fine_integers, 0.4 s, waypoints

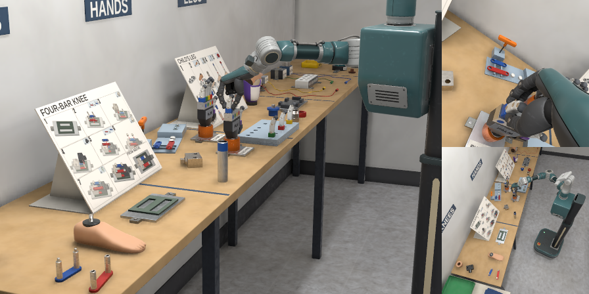R 636 -97 946, 11 6 -99, 98 16 11, 13, tips 14 32 124, 24 58 126, 7 60 124, -10 42 59, -21 41 53. Base. Camera -582 1755 1408, 54 -80 -26, -83 -56 0
63601,-9713,94623,20054,23544,1754,1266,1443,3156,12372,2391,5845,12574,658,6000,12402,-995,4152,5891,-2133,4063,5326,0,0,0

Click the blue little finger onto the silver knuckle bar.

63698,-9761,95038,20157,23647,1471,0,1550,3865,12258,2323,5427,12460,648,5674,12412,-1011,4149,5903,-2088,4066,5330,-7,21,6
